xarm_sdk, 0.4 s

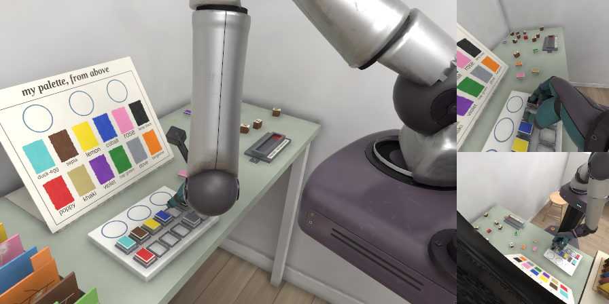R 409 163 45, 65 21 -73, 18 -98 -12, 15, tips 16 25 124, 16 67 125, 6 43 74, -10 40 64, -22 40 59. Base. Camera -51 503 496, 60 -62 -50, -69 -72 6
arm.set_servo_cartesian([409.1, 163.4, 44.5, -170.5, -42.5, 3.8])
arm.set_gripper_position(134)
arm.move_thumb(15.5, 24.8, 123.9)
arm.move_index(16.2, 66.8, 124.8)
arm.move_middle(5.9, 43.1, 74.1)
arm.move_ring(-10.0, 40.2, 64.1)
arm.move_little(-21.8, 39.6, 58.7)
base.move(0.0, 0.0, 0.0)

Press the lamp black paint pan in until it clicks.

arm.set_servo_cartesian([405.8, 163.0, 26.3, -170.1, -42.2, 3.7])
arm.set_gripper_position(154)
arm.move_thumb(16.2, 25.2, 123.9)
arm.move_index(14.7, 71.1, 125.9)
arm.move_middle(6.2, 43.3, 73.9)
arm.move_ring(-10.0, 40.2, 65.5)
arm.move_little(-21.6, 39.6, 58.8)
base.move(0.1, 0.0, 0.0)
